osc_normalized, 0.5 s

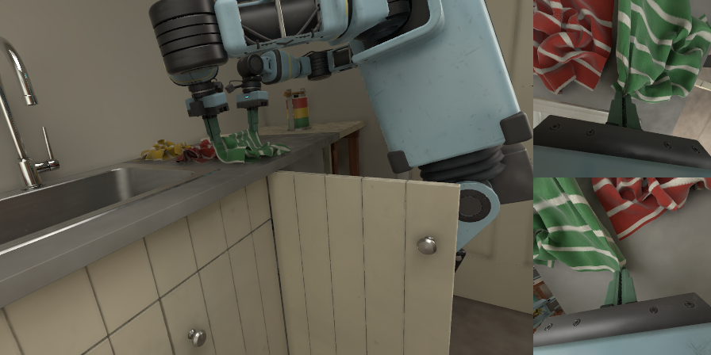R 502 42 977, 1 12 -99, 99 -14 -1, 3. L 467 272 977, 0 -13 -99, -100 2 -1, 3. Base. Camera -90 838 1064, 56 -79 -26, -83 -55 -12

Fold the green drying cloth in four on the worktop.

[-0.091, -0.162, 0.453, -0.023, -0.002, 0.218, 1.00, 0.019, -0.102, 0.455, 0.035, -0.006, 0.073, 1.00, 0.000, 0.000, 0.000]
